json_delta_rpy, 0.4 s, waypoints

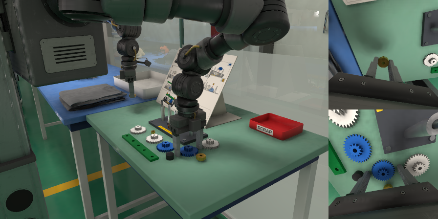R 363 -209 813, 0 0 -100, 100 -9 0, 77. L 422 234 893, 0 0 -100, -49 -87 0, 28. Base. Camera -143 -775 1220, 56 76 -33, 80 -60 -5

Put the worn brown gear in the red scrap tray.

{"right": {"position": {"x": 7.6, "y": 14.0, "z": 78.0}, "rotation": {"roll": 0.1, "pitch": 0.0, "yaw": -0.1}}, "left": {"position": {"x": 0.0, "y": 0.1, "z": 0.2}, "grip": 0.00}, "base": {"forward": 0.2, "left": 0.0, "turn_left": 0.0}}
